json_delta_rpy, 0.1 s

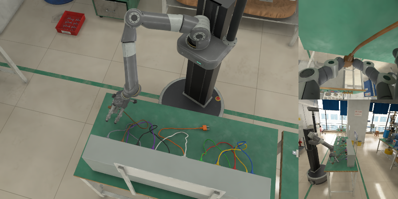R 643 -232 876, 34 -43 -84, 80 60 1, 16, tips 0 -20 175, 30 101 174, 0 19 177, -30 103 174. Base. Camera 1091 554 2471, -35 -35 -87, -64 77 -5

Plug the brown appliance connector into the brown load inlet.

{"arm": {"position": {"x": 0.7, "y": 2.2, "z": 3.9}, "rotation": {"roll": -0.1, "pitch": 0.0, "yaw": 5.3}, "grip": 0.00, "thumb": {"thumb_x": 0.0, "thumb_y": 2.7, "thumb_z": -2.0}, "middle": {"middle_x": 0.0, "middle_y": -3.0, "middle_z": -3.6}, "ring": {"ring_x": 0.0, "ring_y": 1.2, "ring_z": -0.4}}}
